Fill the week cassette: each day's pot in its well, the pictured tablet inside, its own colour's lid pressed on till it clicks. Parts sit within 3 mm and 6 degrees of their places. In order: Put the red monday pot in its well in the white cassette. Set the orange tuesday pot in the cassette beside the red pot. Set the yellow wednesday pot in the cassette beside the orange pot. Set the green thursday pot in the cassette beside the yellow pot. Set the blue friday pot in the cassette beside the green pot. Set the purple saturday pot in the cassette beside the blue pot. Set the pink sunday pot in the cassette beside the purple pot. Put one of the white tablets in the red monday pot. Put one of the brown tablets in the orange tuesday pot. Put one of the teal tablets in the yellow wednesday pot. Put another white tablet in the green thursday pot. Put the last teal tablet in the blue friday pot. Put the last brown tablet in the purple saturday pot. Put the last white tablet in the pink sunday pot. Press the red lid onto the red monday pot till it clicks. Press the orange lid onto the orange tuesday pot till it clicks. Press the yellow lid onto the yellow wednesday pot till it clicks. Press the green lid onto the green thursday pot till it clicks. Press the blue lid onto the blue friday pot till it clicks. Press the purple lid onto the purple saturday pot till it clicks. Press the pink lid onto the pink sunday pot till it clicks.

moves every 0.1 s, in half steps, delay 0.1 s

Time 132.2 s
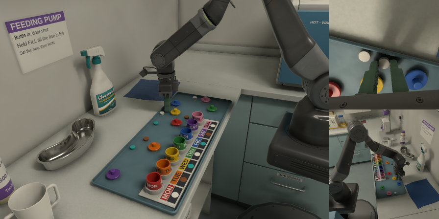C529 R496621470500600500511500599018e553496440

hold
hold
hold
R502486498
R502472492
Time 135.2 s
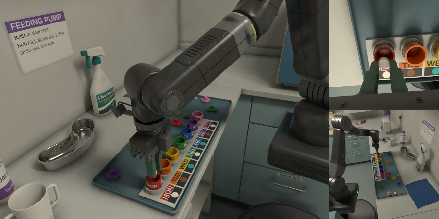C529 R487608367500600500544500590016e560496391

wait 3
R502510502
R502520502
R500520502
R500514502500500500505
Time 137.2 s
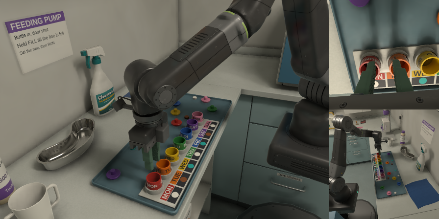C529 R485608379500600499544500590026e558496395

R483510603
R484510605
R484512605
R483512601
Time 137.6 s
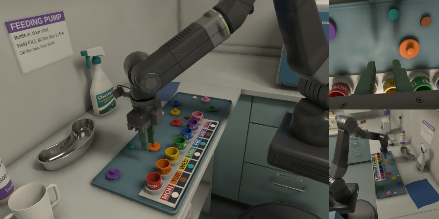C529 R481611401500600499544501590026e555495404

R485512593
R486512581
R493514556
R498512532
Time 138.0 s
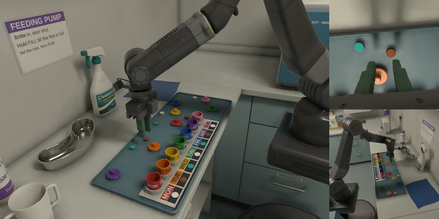C529 R477614419500600499544501590026e550497413

R501506514
hold
hold
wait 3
R502498498
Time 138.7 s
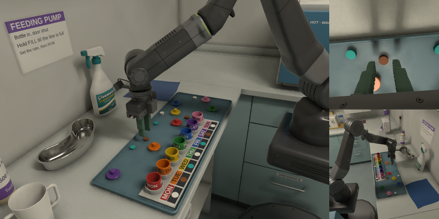C529 R477615422500600500544500590026e549498415

hold
hold
hold
R504512500
R504526500
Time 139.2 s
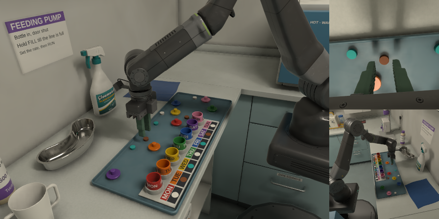C529 R477615422500600500544500590026e549498415

R502528500
R502520500
hold
R504500500
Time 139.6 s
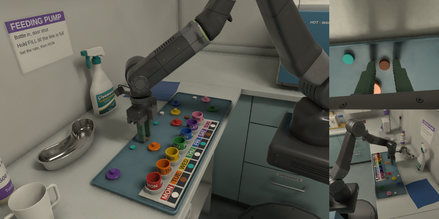C529 R477621422500600500544500590026e546501415

R504498500500500502497
R502500500500500500496
R502498500
hold
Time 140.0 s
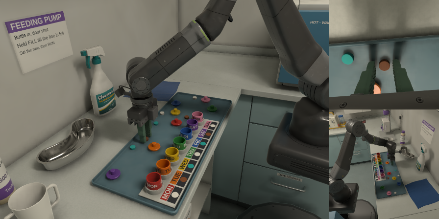C529 R477621422500600500544500590023e546501414

R504498502500500502497
hold
R502498500500500500497
hold
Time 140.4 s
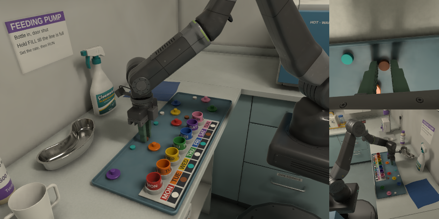C529 R477621422500600500544500590019e546501415

R502498500500500500497
hold
hold
R502498500500500500496
R502498500500500500509
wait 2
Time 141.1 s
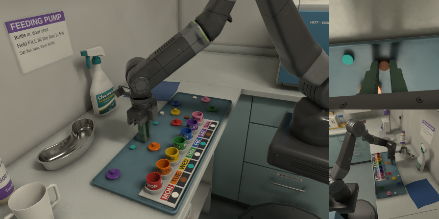C529 R477621422500600500544500590016e546501414

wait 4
R504486498
R508474492
R514460469
R523454443
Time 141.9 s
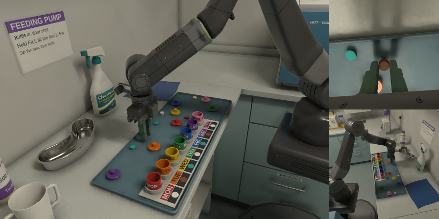C529 R478618420500600500544500590016e547499414

R532458418
R537468406
R539474402
R539478402
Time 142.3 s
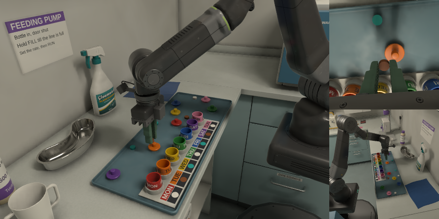C529 R484610402500600500544500590016e556494407

R537482408
R534488418
R525496443
R514502467
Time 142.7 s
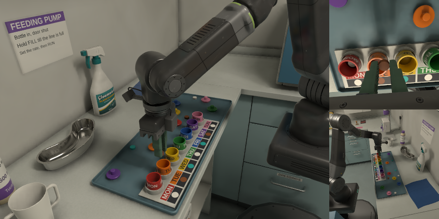C529 R491607383500600500544500590016e562491399

R507504486
hold
hold
hold
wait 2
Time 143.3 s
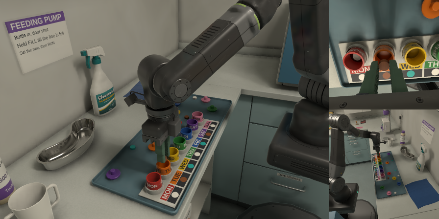C529 R492607380500600500544500590016e563491397

R500498502
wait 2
R502500502
hold
R502500502
R502510502
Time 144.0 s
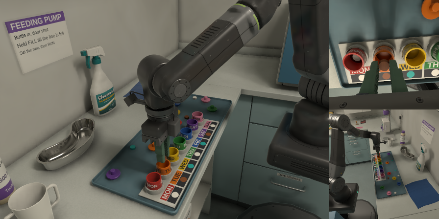C529 R492608380500600500544500590016e563492397

R502520502
R502520500
R502514500500500500510
R502506500500500500505
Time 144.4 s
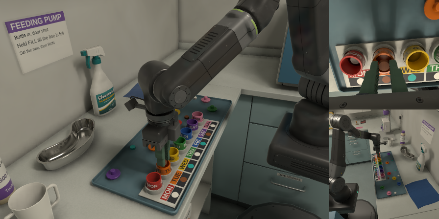C529 R492611380500600500544500590016e562493396

hold
hold
hold
hold
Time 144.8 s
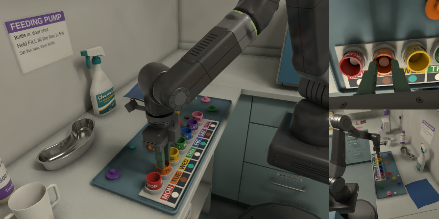C529 R492612380500600500544500590021e561493396

R502500502
hold
hold
hold
R498490504
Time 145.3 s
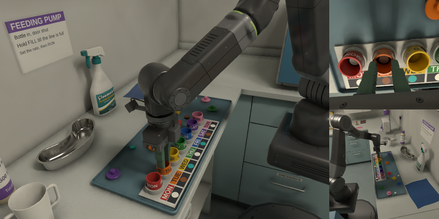C529 R492612380500600500544500590021e561493396

R493482512500500500505
R478482529
R463488548
R449500565
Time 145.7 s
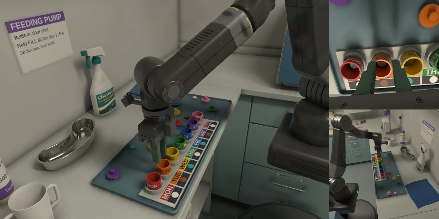C529 R489609385500600500544500590026e561493398

R444508573
R440512575
R442514575
R447516567
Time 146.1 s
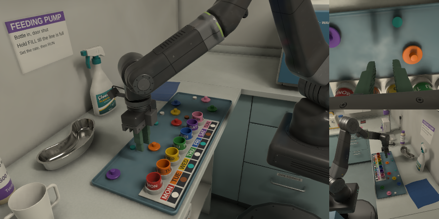C529 R476611400501600500544500590026e552497404

R455516556
R470514538
R485512523
hold
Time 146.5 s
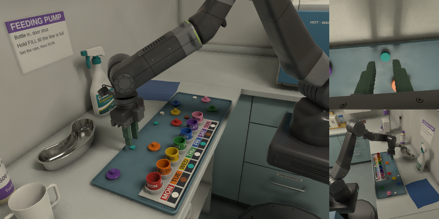C529 R467615410501600500544500590026e544503409

hold
R502498500
hold
R502500502
R504512502
R504526502
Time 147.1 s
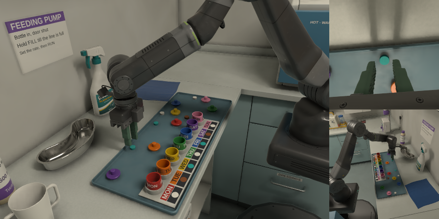C529 R467615411500600500544500590026e543504409

R502528500
R502520500500500502500
hold
hold
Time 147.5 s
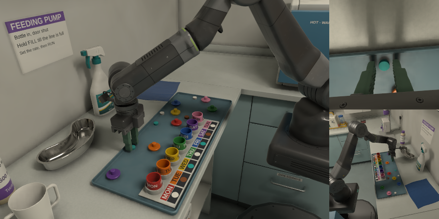C529 R467621411500600500544500590026e541506409

R502498502
R502500502500500500497
hold
R502498500
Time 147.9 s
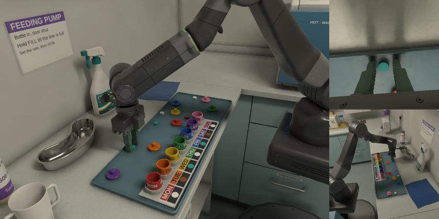C529 R467621411500600500544500590026e541506409

R502496500500500500496
hold
R502498500500500500497
hold
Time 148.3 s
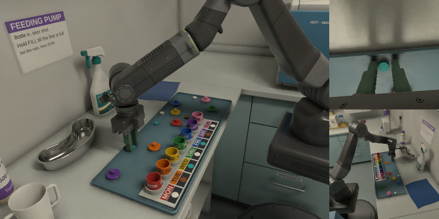C529 R467621411500600500544500590019e541506409

R504498500500500500497
hold
R502498500500500500497
hold
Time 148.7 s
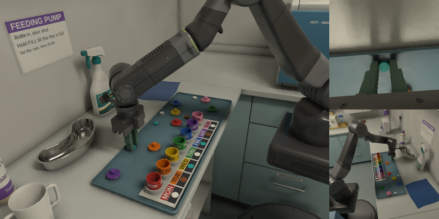C529 R467621411500600500544500590017e541506409

hold
R502498502500500502496
R502498502500500502509
hold
R504498500
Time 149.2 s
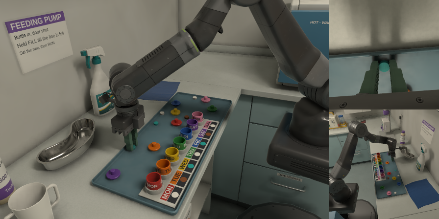C529 R467621411500600500544500590016e541506409

hold
hold
hold
R504490500
R510480495
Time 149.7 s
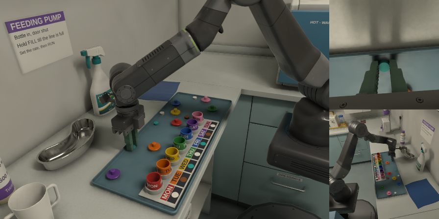C529 R467621411500600500544500590017e541506409

R527468487
R545462476
R562462465
R574466458
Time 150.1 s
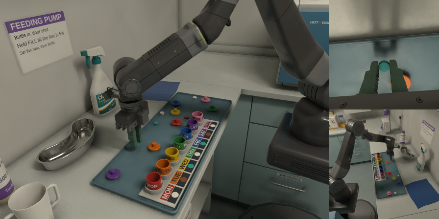C529 R472616408499600500544500590017e547501408

R580468456
R580472456
R574478460
R562484467
